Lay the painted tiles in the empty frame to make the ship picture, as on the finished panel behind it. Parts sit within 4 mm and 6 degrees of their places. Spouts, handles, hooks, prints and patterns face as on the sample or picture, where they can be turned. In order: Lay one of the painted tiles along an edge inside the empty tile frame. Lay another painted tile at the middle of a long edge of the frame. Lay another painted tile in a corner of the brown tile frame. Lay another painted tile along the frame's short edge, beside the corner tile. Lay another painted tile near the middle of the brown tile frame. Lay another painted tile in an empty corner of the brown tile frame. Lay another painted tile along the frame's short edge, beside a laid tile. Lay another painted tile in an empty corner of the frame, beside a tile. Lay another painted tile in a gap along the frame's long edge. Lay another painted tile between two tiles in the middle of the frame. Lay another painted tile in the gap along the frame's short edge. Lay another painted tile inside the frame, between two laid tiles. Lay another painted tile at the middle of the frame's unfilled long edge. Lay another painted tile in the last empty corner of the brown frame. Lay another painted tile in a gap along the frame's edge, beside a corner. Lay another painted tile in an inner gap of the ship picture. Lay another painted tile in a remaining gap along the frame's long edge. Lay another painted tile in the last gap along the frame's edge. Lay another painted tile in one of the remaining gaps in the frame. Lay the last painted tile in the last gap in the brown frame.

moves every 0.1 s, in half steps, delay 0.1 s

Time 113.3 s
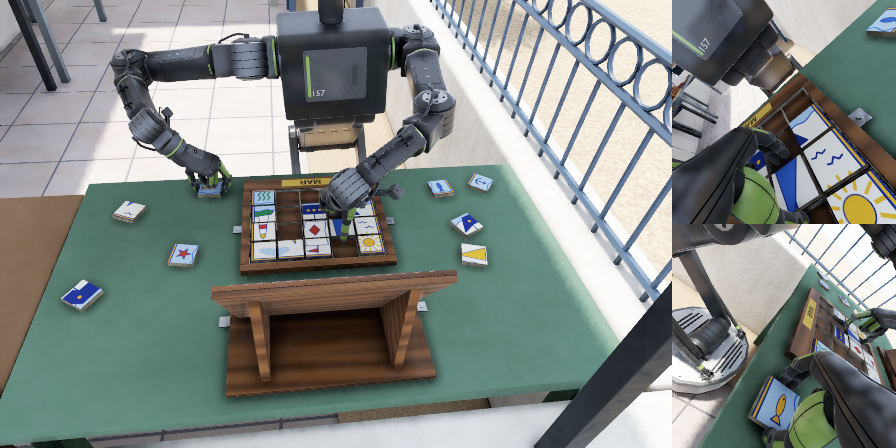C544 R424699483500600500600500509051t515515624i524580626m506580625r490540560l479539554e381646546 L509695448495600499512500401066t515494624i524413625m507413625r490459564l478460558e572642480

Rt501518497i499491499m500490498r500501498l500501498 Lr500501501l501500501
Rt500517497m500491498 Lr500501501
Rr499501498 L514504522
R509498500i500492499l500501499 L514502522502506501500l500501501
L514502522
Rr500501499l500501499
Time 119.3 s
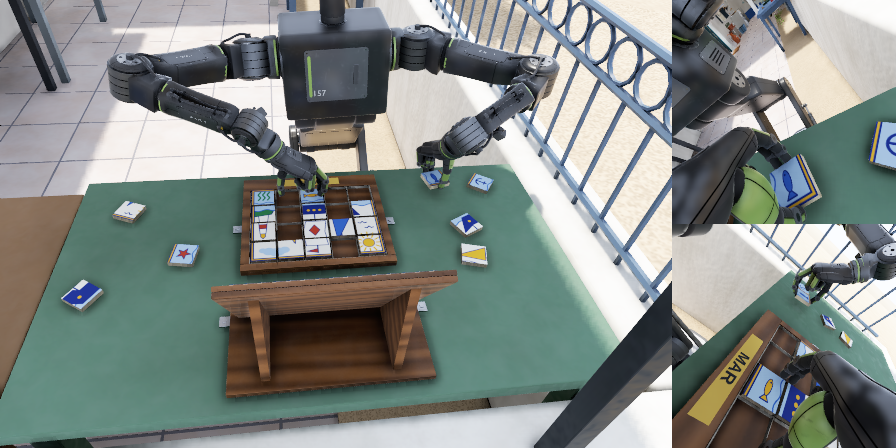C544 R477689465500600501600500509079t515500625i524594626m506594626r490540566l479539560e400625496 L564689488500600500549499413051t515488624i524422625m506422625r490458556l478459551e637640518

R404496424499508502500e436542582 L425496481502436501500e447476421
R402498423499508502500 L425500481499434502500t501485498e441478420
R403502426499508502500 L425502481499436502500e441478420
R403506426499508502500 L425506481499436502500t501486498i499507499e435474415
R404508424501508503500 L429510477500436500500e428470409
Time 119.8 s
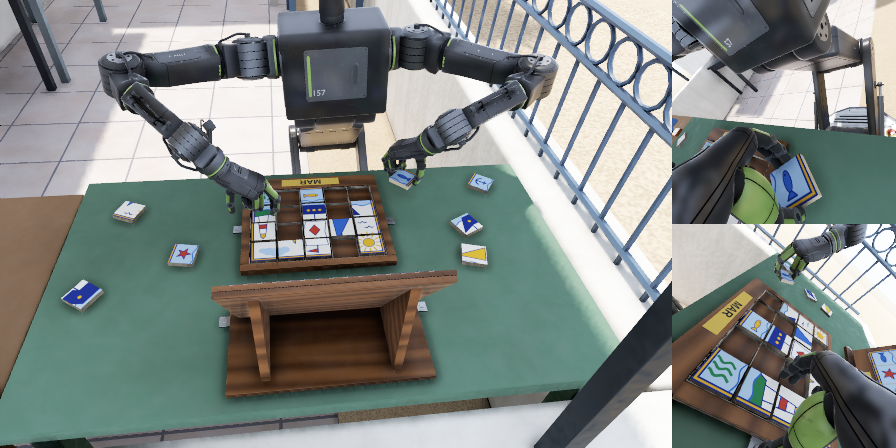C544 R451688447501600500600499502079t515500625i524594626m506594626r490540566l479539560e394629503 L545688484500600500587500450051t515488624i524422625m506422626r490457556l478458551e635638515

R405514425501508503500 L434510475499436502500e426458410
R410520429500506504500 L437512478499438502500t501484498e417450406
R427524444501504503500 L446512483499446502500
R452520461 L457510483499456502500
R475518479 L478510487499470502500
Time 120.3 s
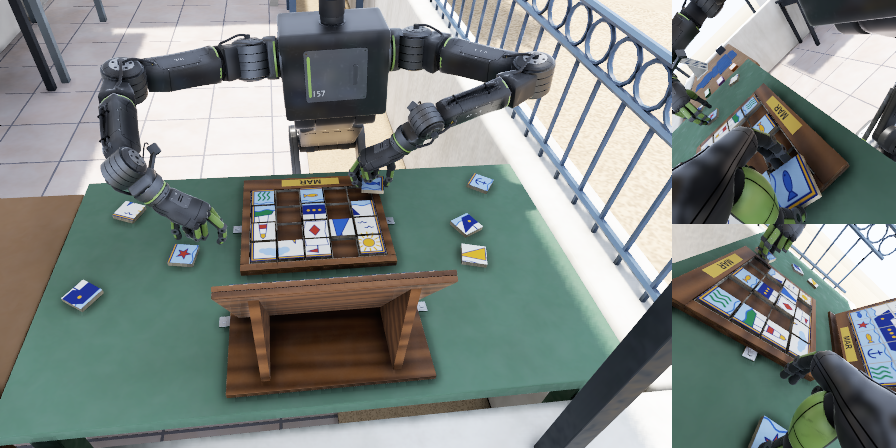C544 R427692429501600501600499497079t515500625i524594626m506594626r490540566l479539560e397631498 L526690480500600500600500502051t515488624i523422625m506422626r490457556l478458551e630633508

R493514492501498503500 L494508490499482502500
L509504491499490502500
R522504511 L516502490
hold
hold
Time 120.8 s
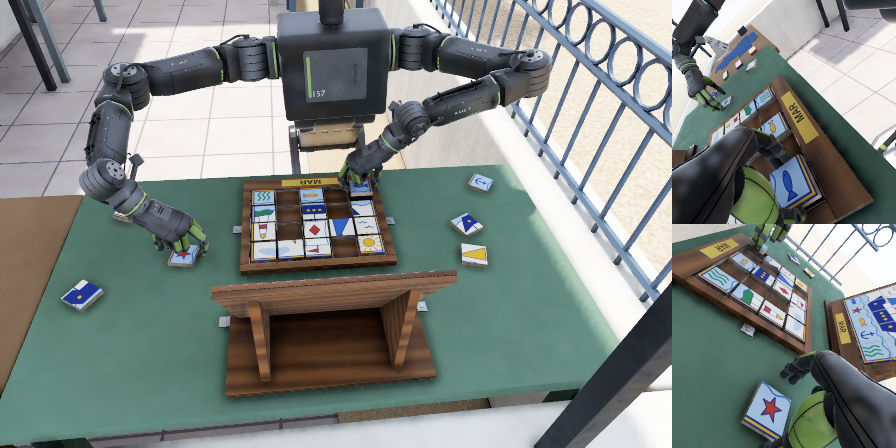C544 R421694424500600500600500494079t515500625i524594626m506594626r490540566l479539560e398632497 L521691480500600500599500512051t515488624i523422625m506422626r490457556l478458551e628631506

hold
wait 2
L517500488
hold
L519502489
hold
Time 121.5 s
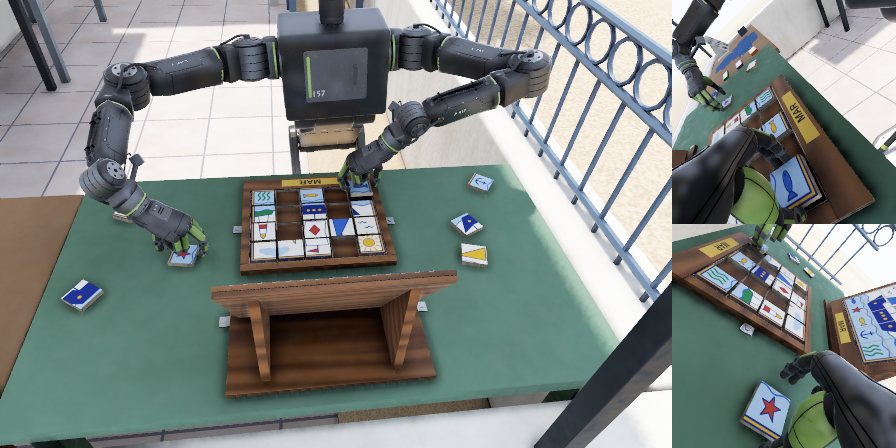C544 R421694424500600500600500494079t515500625i524594626m506594626r490540566l479539560e398632497 L521691479500600500599500512051t515488624i523422625m506422626r490457556l478458551e628632506

hold
R526516519504492500500 L516506490
R528526520 L517514488500498500500
R528528520 L517516488
R527522518 L516512490
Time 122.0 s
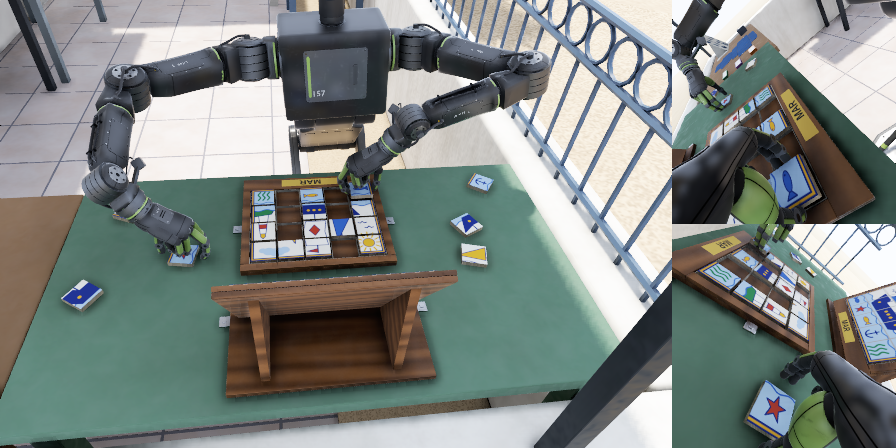C544 R421698425500600500600500495079t515500625i524594626m506594626r490540566l479539560e398633496 L521694479500600499599500512051t515488624i523422625m506422626r490457556l478458551e628633506

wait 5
R525504517
hold
hold
hold
Rt500511500i500489500m500489500 L514502494t500492500i500504500m500504499
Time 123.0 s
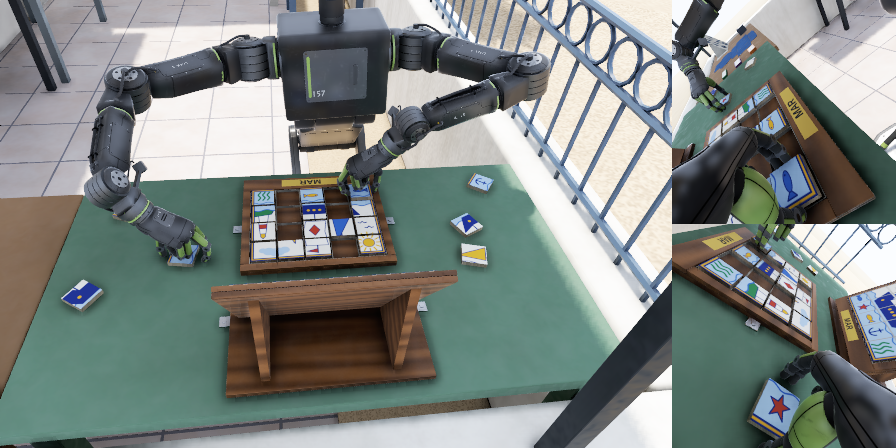C544 R421699425500600500600500495079t515500625i524594626m506594626r490540566l479539560e398634496 L521694479500600499599500512051t515488624i523422625m506422626r490457556l478458551e628633505

R525502517 Lt501500500i500501500m500501500
R525500517t500511500i500490500m500488500 Lt500502500i500498500m500498500
Rt500508500m500495500 Lt500504500i500496500m500496500
Rt500503500i500496500m500495500 Lt500506500i500491500m500490500r500501502l500501501
Rt500499500i500499500m500499500 Lt500504500i500493500m500492500r500504504l501503503
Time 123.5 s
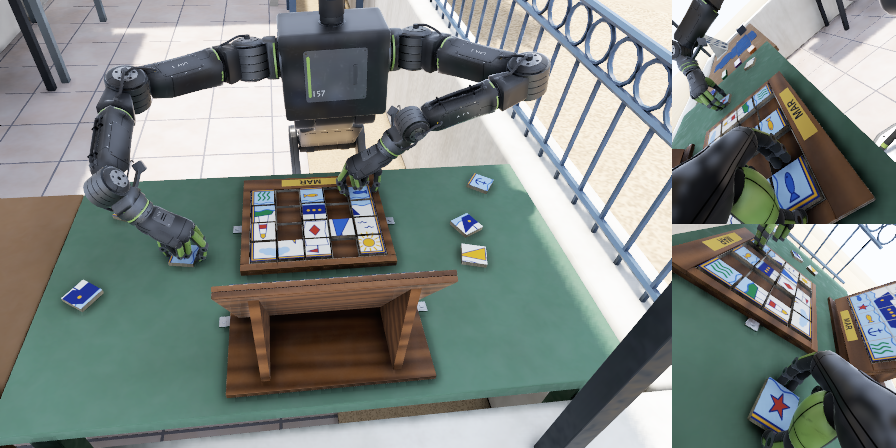C544 R421699425500600500600500495054t515512625i524581626m506581626r490540566l479539560e398634496 L521694479500600499599500512061t515493624i524417625m507417626r490457556l478458551e627633505

Rt500506499i500496499m500495498r500500499l500501499 Lt500501500m500496500r500501505l500501504
Rt501515498i499493499m500493498r500500497l501500497 Lr500501503l501501503
Rt501520497i499491499m500491498l501500497 Lt500499500r499499505l501500505
Rr500500497l501501497
Rt501521497i499488499m500488498r500500497l501500497 Ll500500504
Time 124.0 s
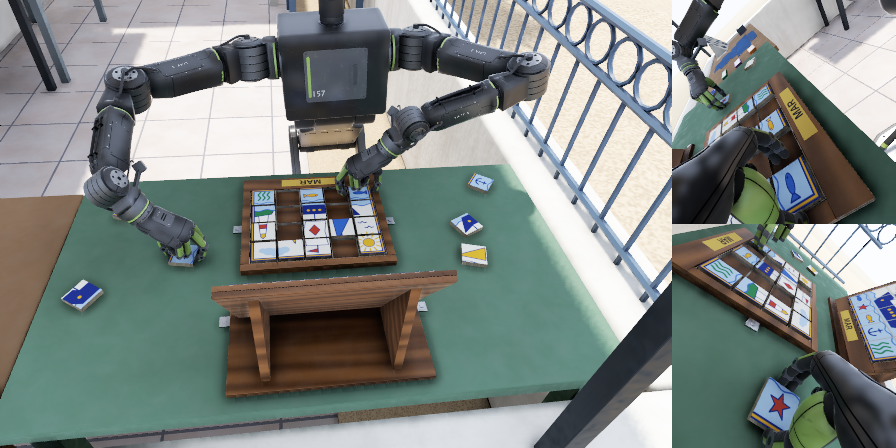C544 R421699425500600500600500495051t515513624i524580625m506579625r490540563l479539557e398634496 L521694479500600499599500512066t515494624i524413625m507413626r490459564l479461558e627633505

Rr500500497l500500498 Lr500500502
Rr500500497l500500498
Rt501519498i499490499m499490498r500500497l500500498 Lr500501501
Rt501517498i500492499m499491498l500501498
R527496518t500515498i500493499m500493498r500501498l500501498 L518498491t500506500i500493500m500493500
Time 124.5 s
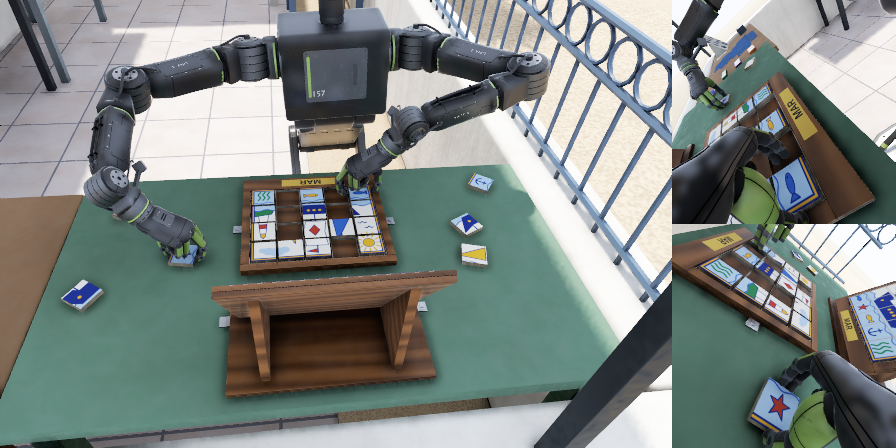C544 R421699425500600500600500495051t515513624i524578626m506578625r491540558l479540553e398634496 L521694479500600499599500512066t515494624i524413625m507413626r490459566l478461560e627633505

R527482518t500514499i500494499m500493499 L518490491
R534468517504500502500t500513499l500501499 L526482488502490501500t500505500
R548462519504510502500r499501499e492498512 L542478483502478501500
R568464524504524502500t501515498l500501499 L563480475500462500500
R595472533504536502500r499501499 L581486471500446500500
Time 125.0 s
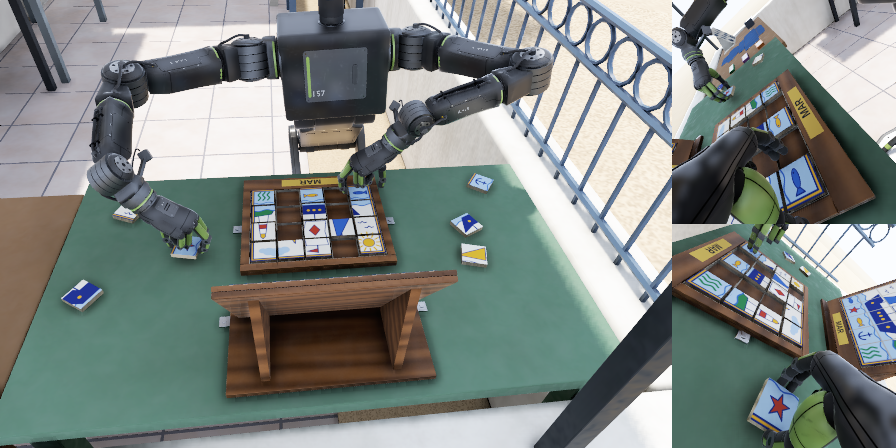C544 R428691427500600500599500485051t515512625i524578625m506579626r490541557l478541551e396630500 L526689477500600500597500526079t515500624i524406625m507406626r490459566l478461560e631630510

R609484542504544500500r500502499 L594490466500436500500
R612490544504550500500i499493499 L602494463502432501500e486466489
R611496545507554499500 L602498463502430501500e482468482
R612500548511556496500 L602500463502430501500
R608502553512556495500e480504532 L598502468503434499500
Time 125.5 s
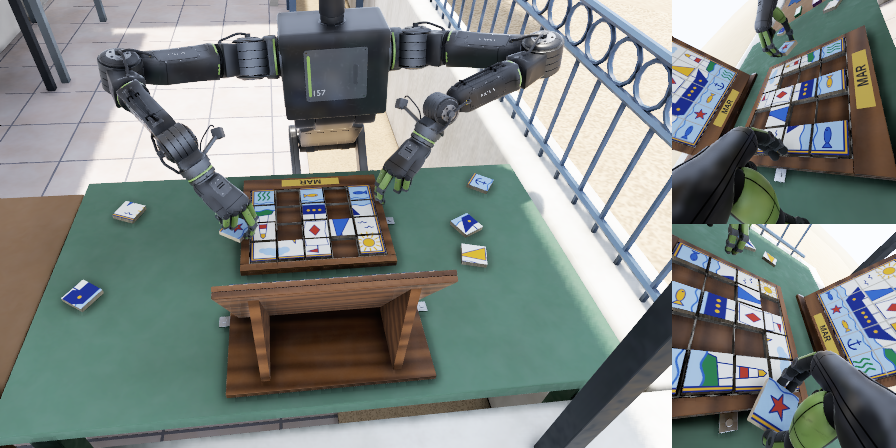C544 R455688438499600500586501448051t515512624i524579625m506579626r490543556l478542551e395626503 L546688470499600500566500575079t515500624i524406625m507406626r490459566l478461560e641629526

R603500554511556496500e483506525 L593502470503436499500
R598502554509552495500e480522523 L590502470500436500500
R594504557508550497500e479542516 L591504473502436501500
R600504564504546500500e488538503 L591504473502436501500
R607508572501540503500e512516484 L592506471502434501500
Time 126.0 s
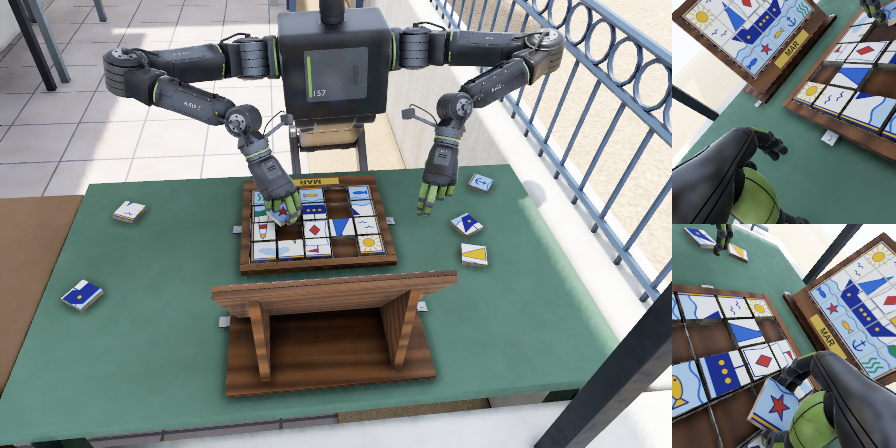C544 R480688453499600500560501420051t515512624i524579625m506579626r490543556l478542551e404623491 L565688463499600500516500599079t515500624i524406625m507406626r490459566l478461560e644631533

R613510579501538503500 L592510471503432499500
R612514586501536503500 L588514470503434499500
R605518587500534504500 L582520469502436501500
R588518579500528504500e555506474 L569522473502444501500
R576518568500522504500e538504485 L553520482500454500500
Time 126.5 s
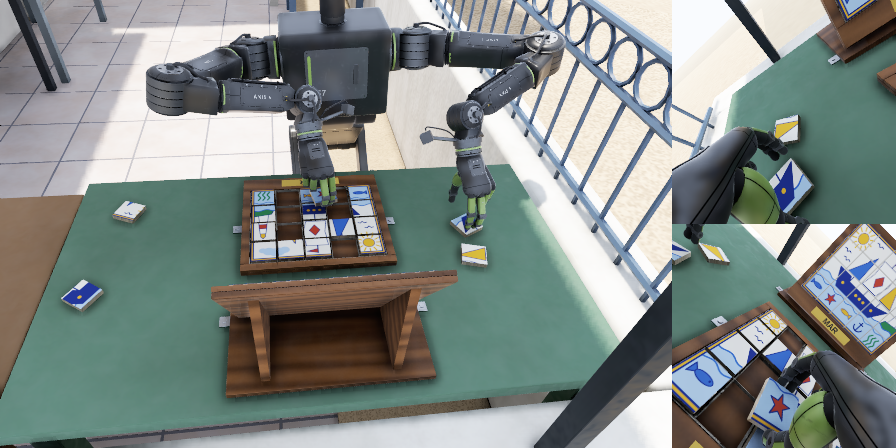C544 R501690472500600500523500403051t515512624i524579625m506579626r490543556l478542551e439622471 L585692456499600501459499591079t515500624i524406625m507406626r490459566l478461560e643632532

R554516549498512504500 L533516487500470500500
R538514532498504504500 L520514492500484500500
R524508519
R519506511501494503500
L504504497502500501500
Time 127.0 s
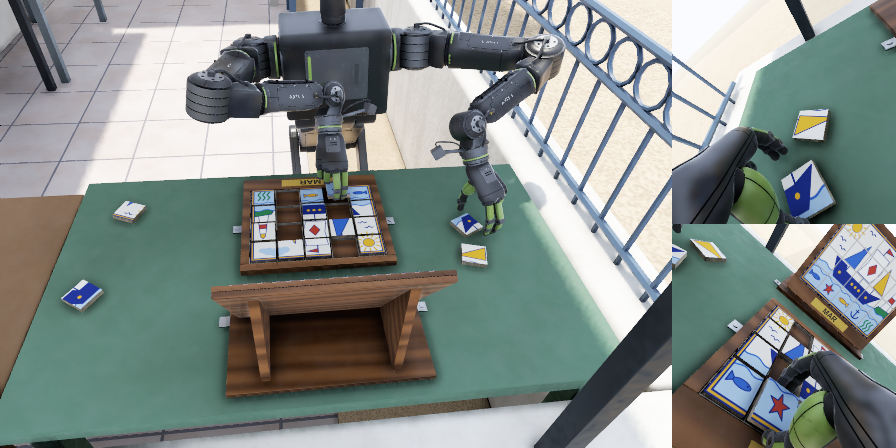C544 R507692478500600500513500401051t515512624i524579625m506579626r490543556l478542551e452623468 L590694454500600500445500584079t515500624i524406625m507406626r490459566l478461560e643633530

hold
hold
R516506508 L499510497
R513510504498494504500 L495514497
R513514504 L494520499
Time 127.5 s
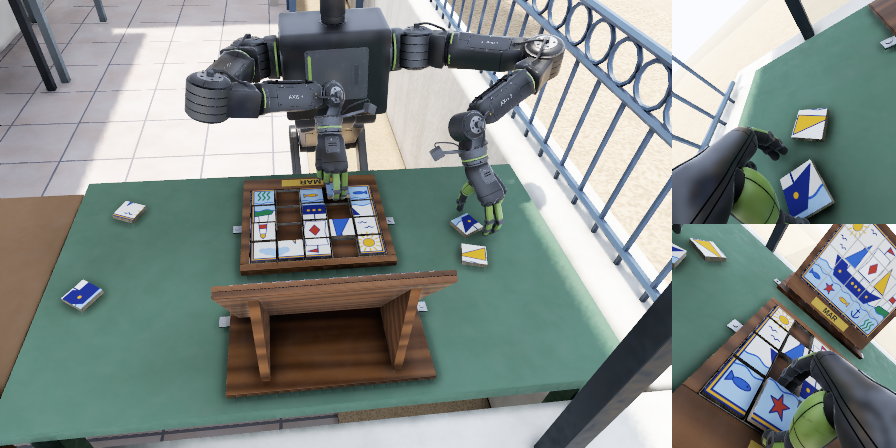C544 R506693477499600500513500401051t515512624i524579625m506579626r490543556l478542551e452624468 L589695454500600500445500584079t515500624i524406625m507406626r490459566l478461560e642633529

R515514505499496502500 L496524498
R515512505 L499522497
R517510506 L504516497
hold
R516506508
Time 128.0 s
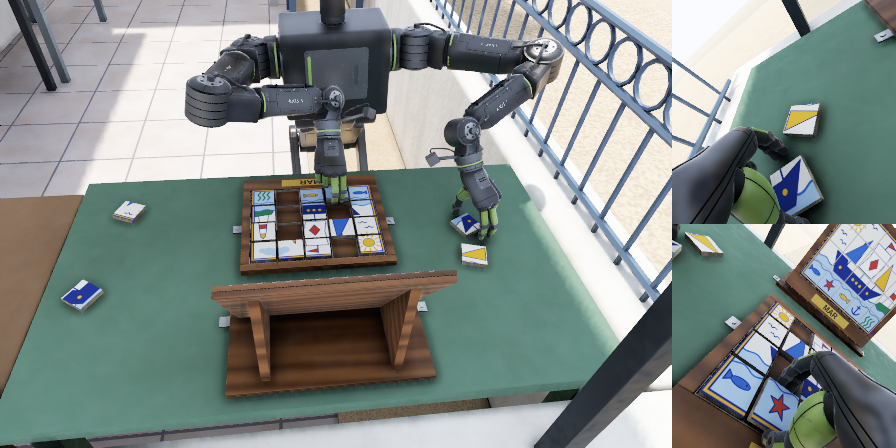C544 R506695477500600500512500401051t515512624i524579625m506579626r490543556l478542551e452625468 L588698455500600500446500584079t515500624i524406625m507406626r490459566l478461560e642635527

L504504497
hold
Rt502512499i500495500m500493499 Lt500495500i500505500m500504500
Rt501505500i500498500m500497500 Lt500487500i500512500m500511500
R518502509t500499500i500501500m500501500 Li500512500m500512500
Rt499497500i500503500m500503500 Lt500489500i500510500m500512500
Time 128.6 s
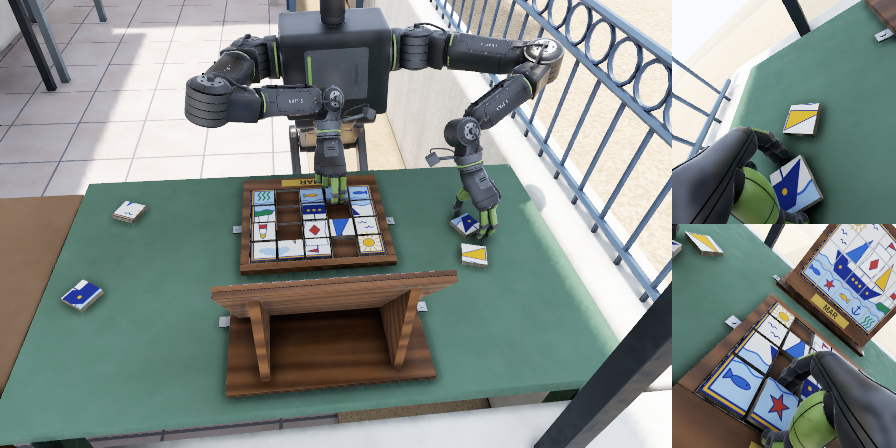C544 R506695477500600500512500401053t516511625i524580626m506579626r490543556l478542551e451625468 L588698455500600500445500584059t515490624i524417625m507415626r490459566l478461560e642635527

Rt499495500i500505500m500505500 Lt500496500i500502500m500502499
Rt499494500i500507500m500508500r500499502l500499501 Lt500489499i500504500m500503499r500500498l501500498
Rt500497500i500505500m500506500r500498506l501498505 Lt501482497i499508499m500507498r500500497
Rm500503499r500499504l500499504 Lt501481497i499510499m499509498l501500497
Rr500499503l500499503 Lt502481497i499513498m499512498r500500497
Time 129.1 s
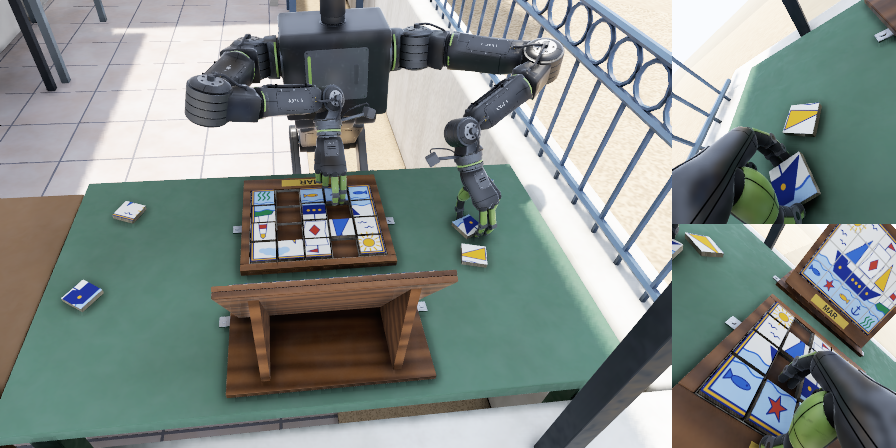C544 R506694477500600500512500401066t515506625i524587626m507588626r490541560l478540555e451625468 L588698455500600500445500584051t515485624i523419625m507419625r490460563l479461557e642635527

Rr500498504l501498503 Lr500500497l501500498
Lt501480497m500511498l501500498
Rr500499503l501499502 Li499511499m500510498r500500497l500500498
Rr500500502l500500501
Rt500495500i500506500m500505500l500501501 Lt501481497m500509498r500499497l500499498
R516498508t500494500i500507500m500506500r500501501 L504492497t501482497i500510499l500499498
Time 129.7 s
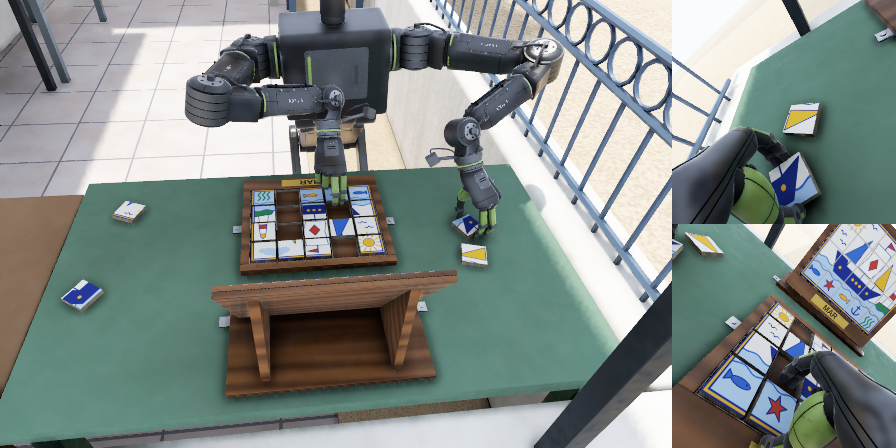C544 R506694477500600500512500401069t515505625i524589626m507589625r490539565l479538558e451625468 L588698455500600500445500584051t515486624i523420625m506420625r490460559l479460554e642635527

R513490504r500501501l500501501 L499478497m500508498r500499498l500499498e460462427
R501482494 L484468497500504500500r500499498e452454416
R483480480500494504500 L466466497502506501500r500499499l500499499
R456484463500498504500 L442470496502506501500
R434490448498500504500 L419480498502508501500t501483498r500498499
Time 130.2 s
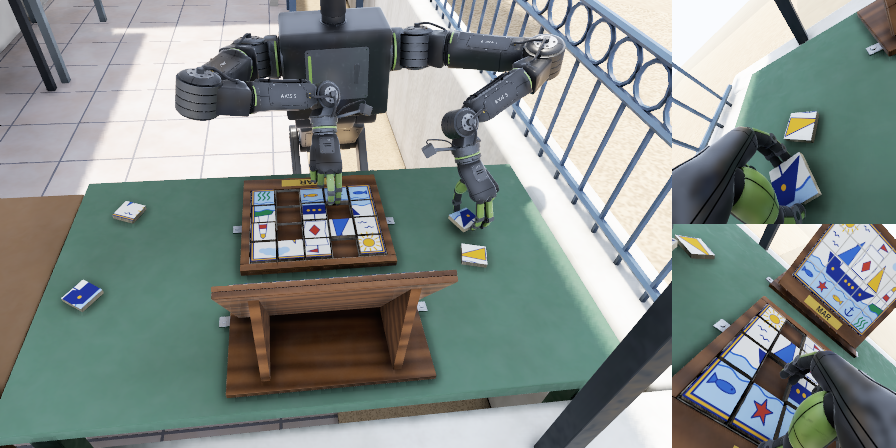C544 R500690472499600500510500401078t515500625i524594626m507593625r490540566l479539559e439621471 L582691455500600501448499585051t515486624i524420625m507420625r490458556l478459551e640630523

R417494442499500502500e278516612 L404488500500510500500e392458361
R410496443501502503500e289526635 L400494500500512500500e379458356
R403498448501506503500e306542652 L400498500499512502500e365464361
R397500452501508503500e325556666 L402500499499512502500t501481497i499509499e351468367
R390500457501510503500e347564677 L402502499500512500500
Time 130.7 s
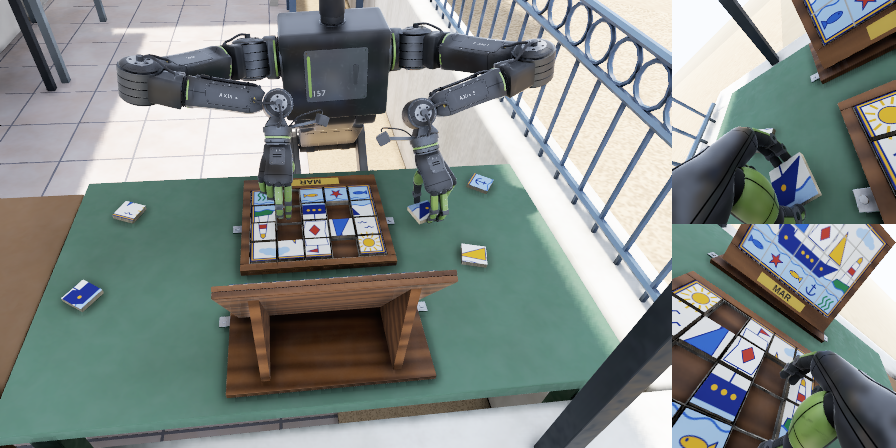C544 R469688456500600500499500400078t515500625i524594626m507593625r490540566l479539559e403624492 L553688455500600500458500591051t515486624i524421625m507420625r490457556l478459551e624626503

R380500464500514500500e369574686 L401502498500512500500
R377500474500514500500e391578687 L398502499499514502500
R373500482502514501500e416574682 L395502500499514502500
R373500491502514501500 L394502502499512502500
R370500501500514500500 L397502501499512502500
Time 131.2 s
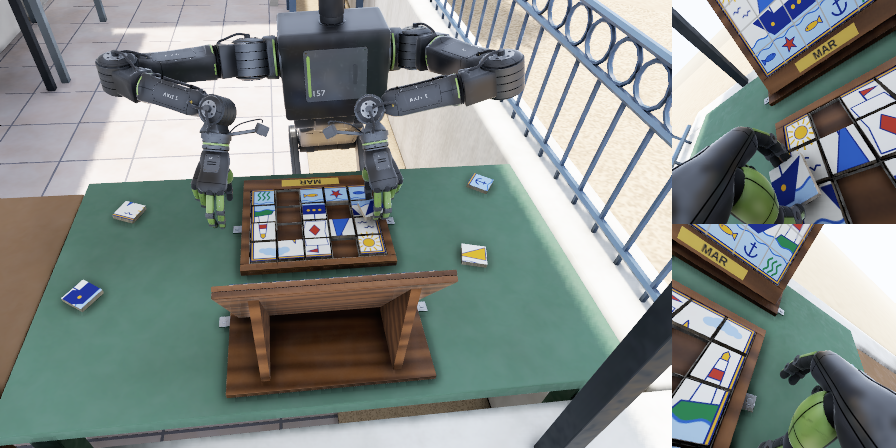C544 R433687448500600500487500401078t515500625i524594626m507593625r490540566l479539559e385635522 L522688457500600500470500595051t515486624i524420625m507420625r490457556l478459551e599624487

R372504511500512500500e474568654 L400504500500512500500
R373510518503512499500e486564638 L399508502500516500500e311516463
R380516526503512499500e498556617 L398510508500518500500e317546473
R387520532503512499500e505548600 L397514514500518500500e315562483
R408520533e508538580 L409516522500518500500e325548495
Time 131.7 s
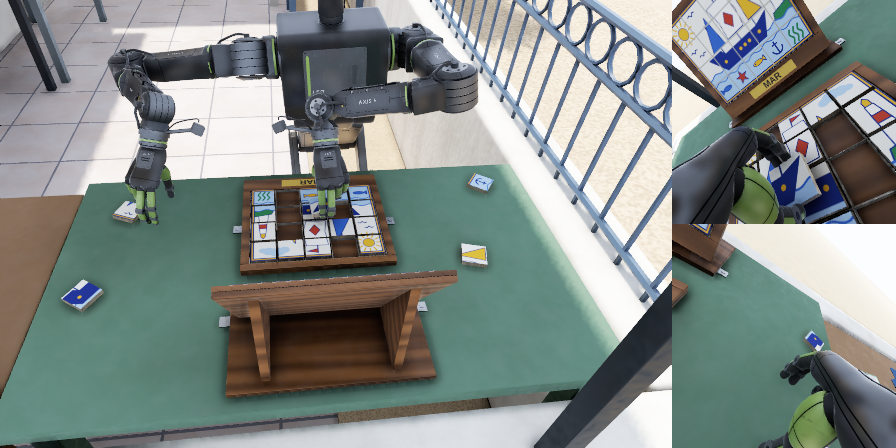C544 R397689453500600499476499403078t515500625i524594626m507593625r490540566l479539559e382648549 L492689458500600501482499598051t515486624i524420625m507420625r490457556l478459551e575632480

R431520531503504499500 L425514526499518502500e336542507
R466518524 L449512526499516502500e363534511
R496512513 L473512527
R518504504502494501500 L489508528
L498508528502514501500
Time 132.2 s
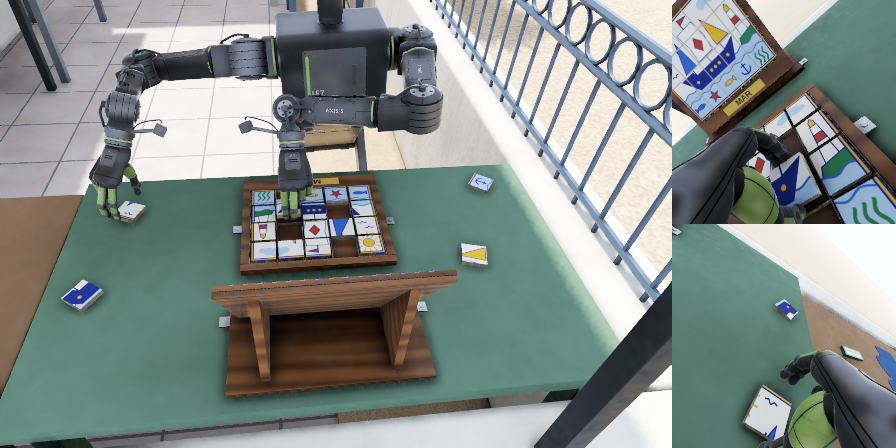C544 R378694460500600500471500404078t515500625i524594626m507593625r490540566l479539559e383652559 L477691458500600500486500599051t515486624i524420625m507420625r490457556l478459551e564639480

hold
hold
R535512497 L502514532500510500500
R536524495 L503520535
R535526497 L502522532
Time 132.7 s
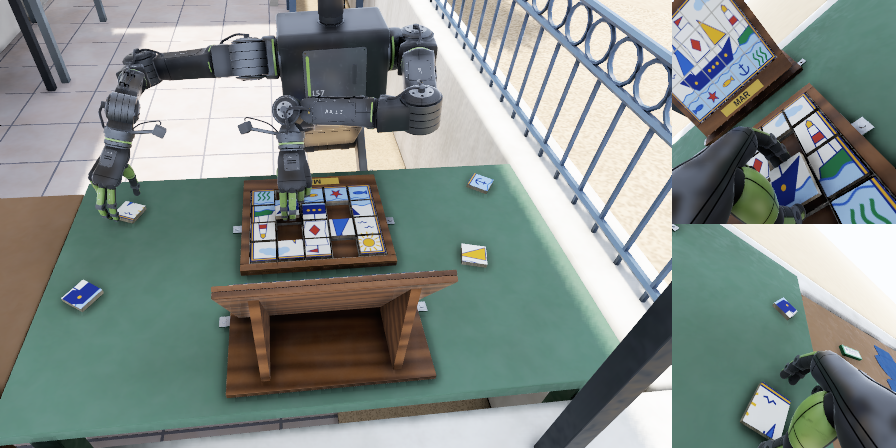C544 R378696459499600500471500404078t515500625i524594626m507593625r490540566l479539559e383651559 L477692458500600500486500599051t515486624i524420625m507420625r490457556l478459551e564640480

R534518499 L501518530
R533510501 L501512530
hold
L499504530
Lt502482497m499507499
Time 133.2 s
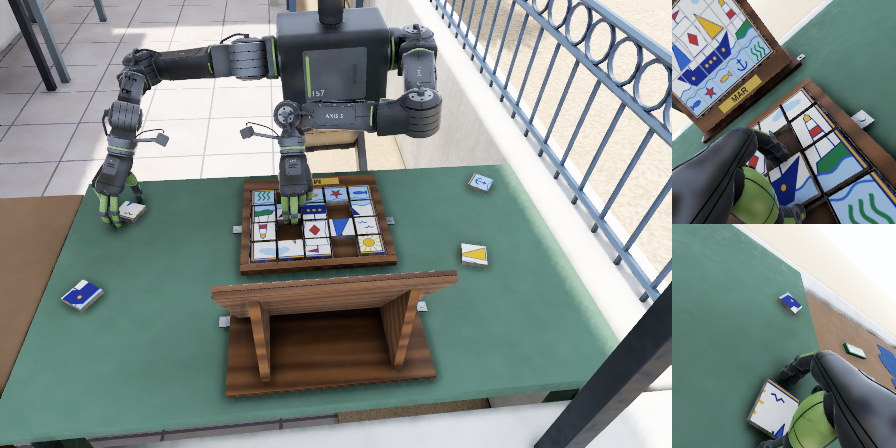C544 R378699459499600500471500404078t515500625i524594626m507593625r490540566l479539559e383651559 L478695459500600500486500599051t515486624i524420625m507420625r490457556l478459551e564641480

Rt500505500i500495500m500494500 Lt502486498i499507499m500505499
Rt500511500i500489500m500488500 L499504530t500495500i500502500m500502500
Rt500511500i500489500m500488500 L498504532t500501500i500499500m500499500
Rt500511500i500489500m500494500 Lt499503500i500497500m500497500
R536500500t500503500i500496500m500495500 Lt500505500i500495500m500495500
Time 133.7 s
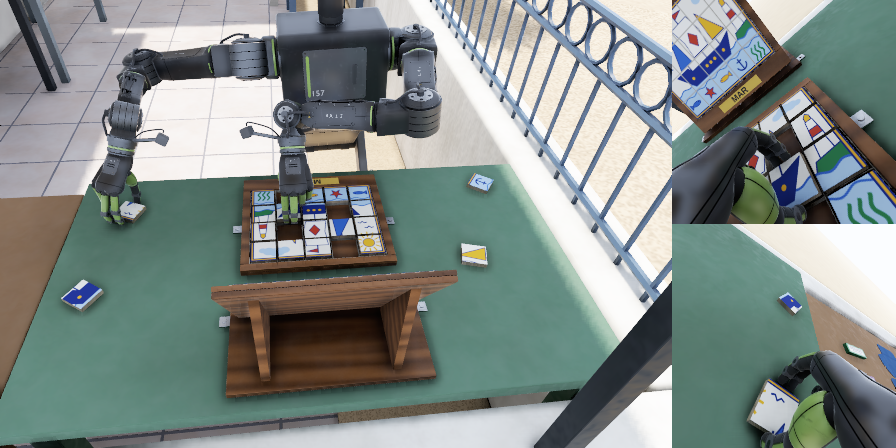C544 R378699459499600500471500404055t515511625i524581626m507581625r490540566l479539559e383651559 L478694459500600500486500599055t515488624i524418625m507418625r490457556l478459551e564641480

Rt500498500i500500499m500499500 Lt500507500i500494500m500494500r500502504l500501501
Rt501506499i499497499m500497499r500500499 Lt500505500i500496500m500496500r500501503l501502505
Rt501515498i499493499m500494498r500500497l501500497 Lt500502500r500502507l500501504
Rt501520497i499490499m500491498 Lr500501504l500501503
Rm499490498r500500497 Lr500500504l500500502
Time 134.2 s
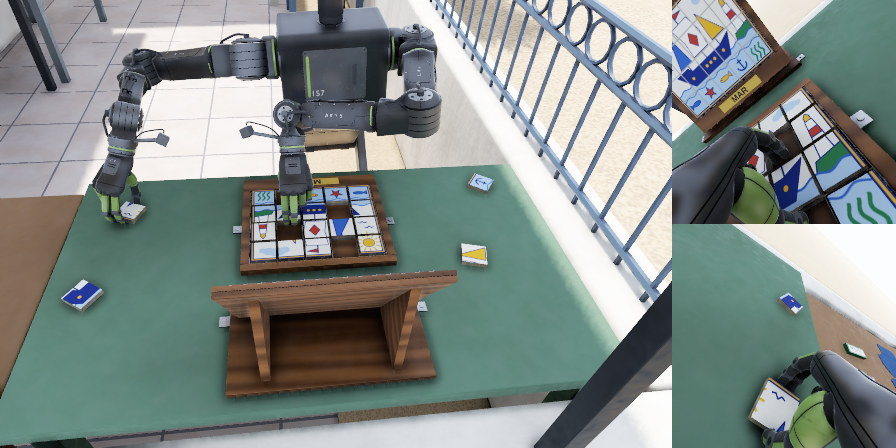C544 R379699459499600500471500404051t515513624i523580625m507580625r490540564l479539557e383651559 L478694459500600500486500599066t515494624i524413625m507413625r490459562l478460556e564641480

Rt501520497i499488499m499488498r500500497l501500498 Lr500500502
Rr500500497l500500498 Lr500500502l501500502
Rr500500497l500500498 Lr500500502
R533496501t500520497m500490498r500500497l500500498 L499504530t500506500i500494500m500494500r500500502l500500502
R534484499t500519497i500490499l500501498 L499496529i500493500r500501501
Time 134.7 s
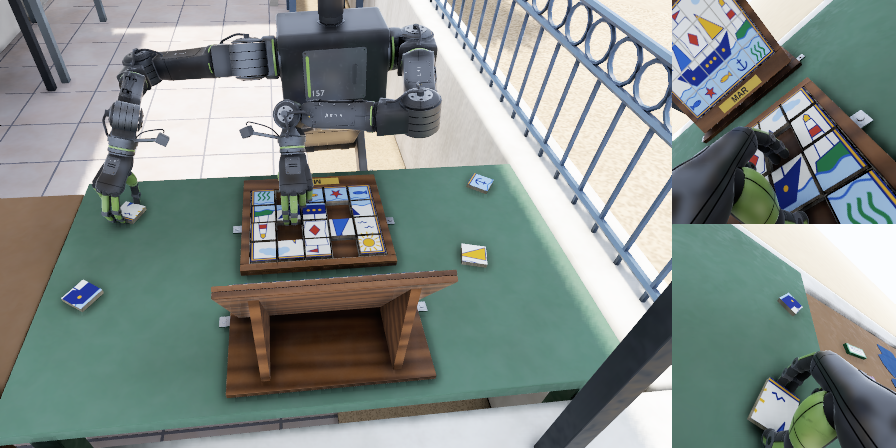C544 R379699459499600500471500404051t515513624i523579625m506579625r491540559l479539554e383651559 L478694459500600500486500599069t515495625i524411626m507411625r490459565l479461558e564641480

R538470499t500518498i500491499m500491498r500501498l500501498 L506488529t500505500l500500501
R558460495t501517498 L528482525503514499500
R581458488501490498500t501516498r499501498l500501499 L557480516502516501500
R611464478504488497500i499492499m500492498l500501499 L594484508500518500500e509482500
R633474474504488497500t501516498r499501499 L627492500500518500500e537480502
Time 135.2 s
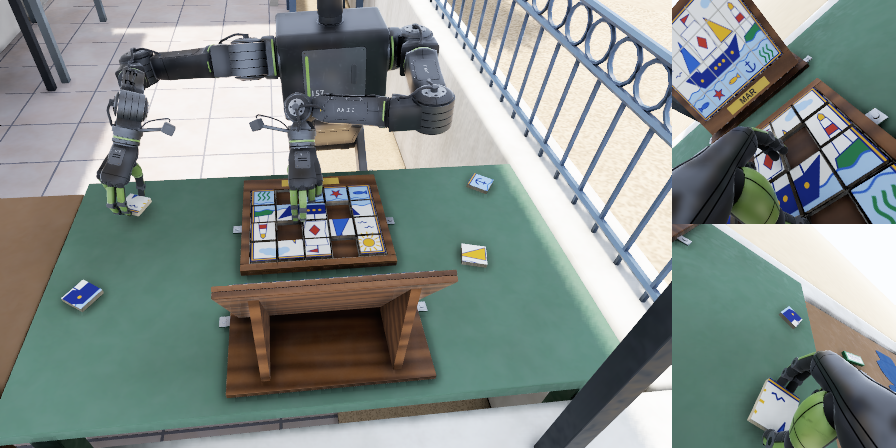C544 R389690457500600500474499404051t515513624i524579625m506579625r490541557l478541551e382649553 L489689459500600500492500600079t515500625i524406625m507407625r490460566l478461559e577638480

R649486473504488497500r500502499l500501499 L648498497500518500500e560484509
R652494472504488495500 L656500500502518501500
R648498470504490495500 L661502503502516501500
R646502469503490495500 L666504501502512501500e570490539
R646504469502490496500 L669504509502510501500e569486549
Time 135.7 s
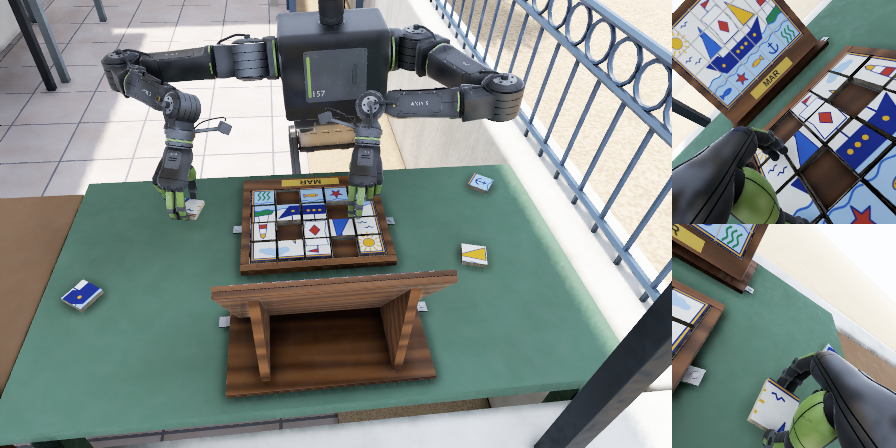C544 R426688449500600500485500401051t515513624i524579625m507579625r490543556l478542551e383637526 L525688461499600500510500599079t515500625i524406625m507407625r490460566l478461559e618638496

R646502469503488499500 L672504517502510501500e570484563
R646502471502486501500e527474440 L671504528502512501500e563486575
R645502473502486501500 L668506535502512501500e552490581
R647500472503486499500 L659504544502514501500
R647502472502486501500 L651506551503520499500
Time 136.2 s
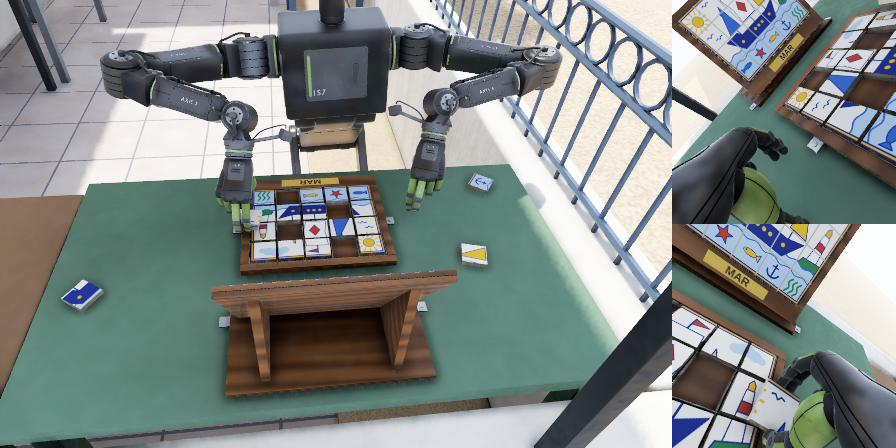C544 R462687441500600500497500400051t515513624i524579625m507579625r490543556l478542551e404623492 L562688470500600500528500596079t515500625i524406625m507407625r490460566l478461559e646639538

R643504472502486501500 L641510558503528495500
R639506470500486500500e536506473 L629512559501534494500
R636510468500486500500e533508478 L624518565501538494500
R630512470500488500500e527518482 L617520566501538494500
R611510474498490499500e509518491 L601522558500536491500e494506539
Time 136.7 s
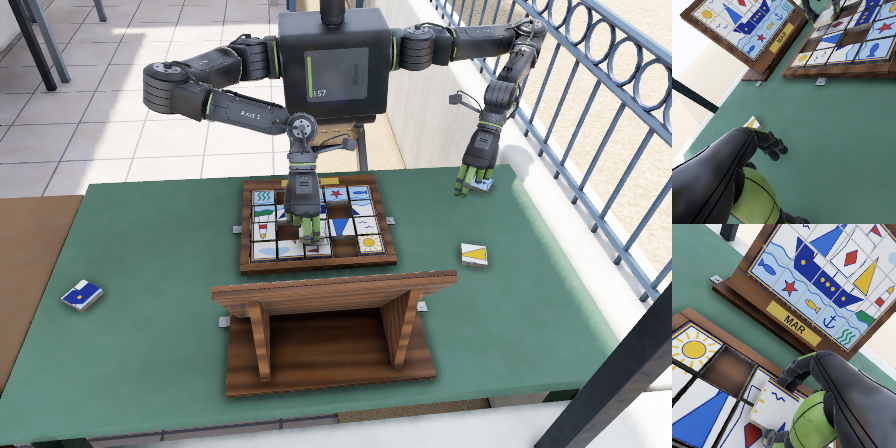C544 R499689435500600501509501400051t515513624i524579625m507579625r490543556l478542551e435622472 L595690487501600500544500590079t515500625i524406625m507407625r490460566l478461559e646640580

R587514478498492499500e488516501 L581524548498534490500
R555512482 L554518531497530492500
R530508488498498499500 L533514518
R514504494
L511506501
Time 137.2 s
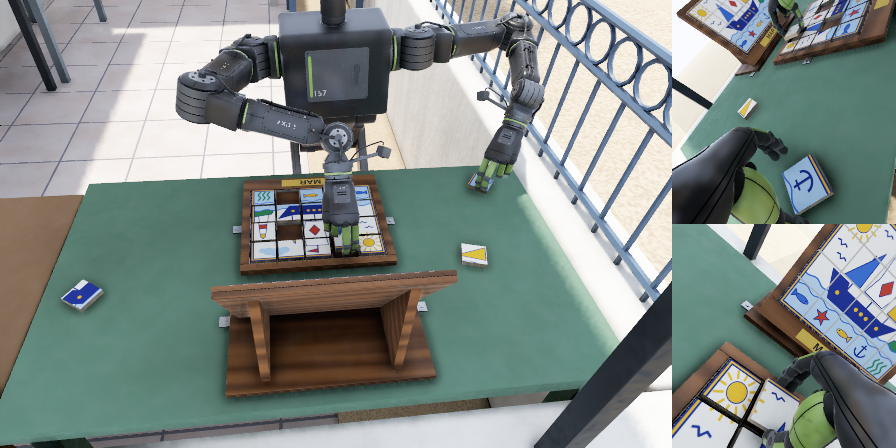C544 R512691431500600500513500401051t515513624i524579625m507579625r490543556l478542551e447624469 L607693495501600500552499586079t515500625i524406625m507407625r490460566l478461559e642642590

hold
hold
R501506494 L502510501495520491500
R499508493500502500500 L493518501
R498510495502504501500 L494524499
R500512496 L498524499496520494500
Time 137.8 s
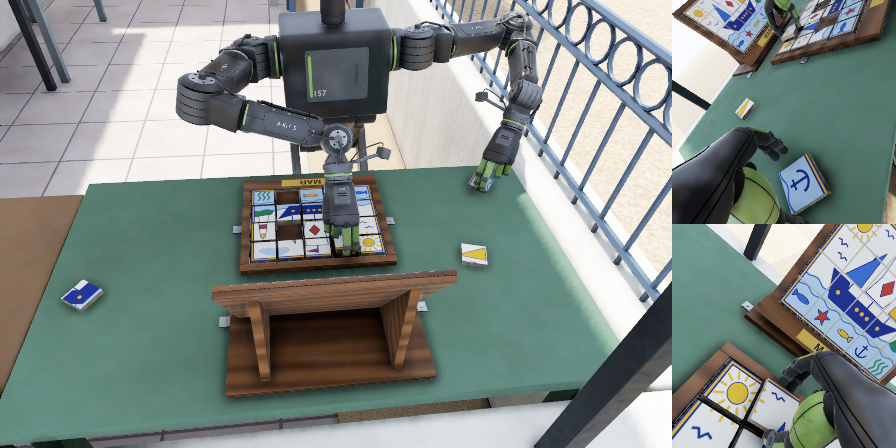C544 R512692431500600500511500401051t515513624i524579625m507579625r490543556l478542551e447625469 L605696495502600500552499585079t515500625i524406625m507407625r490460566l478461559e643642589

R503510495 L504522500
R503508495 L507518499
hold
L509506500
hold
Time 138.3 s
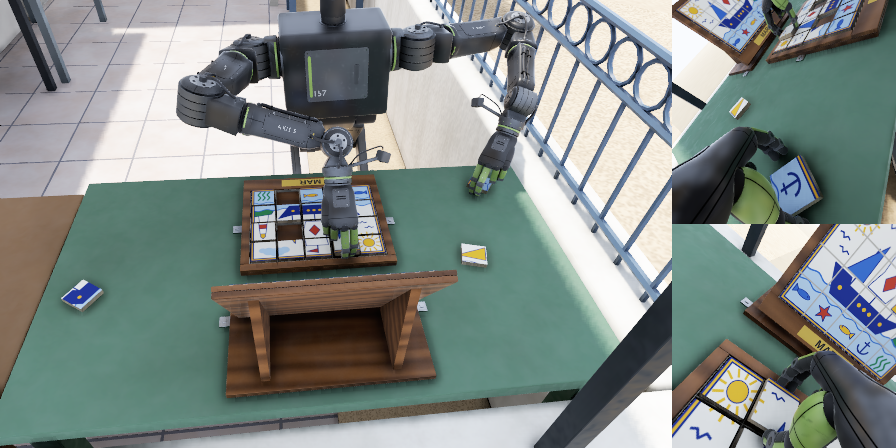C544 R512693431500600500511500401051t515513624i524579625m507579625r490543556l478542551e447626468 L604698495501600500552500585079t515500625i524406625m507407625r490460566l478461559e643641589

hold
Rt501512499i500494499m499494499 Lt500495500i500506500m500506500
Rt500504500i500498500m500498500 Lt500489500i500512500m500512500
R504502497t500499500i500501500m500501500 Lt500489500i500512500m500512500
Rt500497500i500503500m500503500 Lt500489500i500510500m500506500
Rt500496500i500505500m500505500 Lt500497500i500505500m500505500
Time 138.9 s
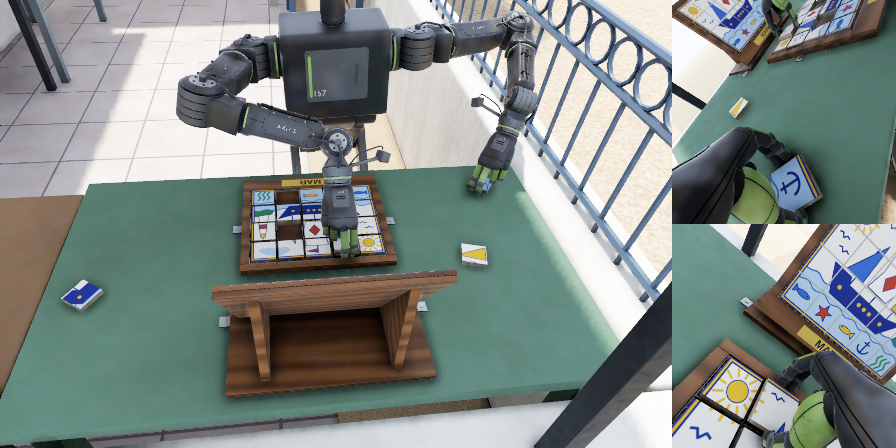C544 R512693431500600500511500401055t515510624i524580625m506580625r490543556l478542551e447626468 L604698495501600500552500585055t515489625i524419626m507419625r490460566l478461559e643641589

Rt500494500i500507500m500507500r500498504l500498504 Lt500502500i500501500m500501500
Rt500497500r500499504l500499503 Lt500494499i499503499m500503499r500500499
Rr500498507l501498506 Lt501485498i499507499m500506498r500500497l501500498
Rl501499503 Lt501480497i499509499m499509498
R502504496r500500503l500500503 Lt501482498r500500497l501500497
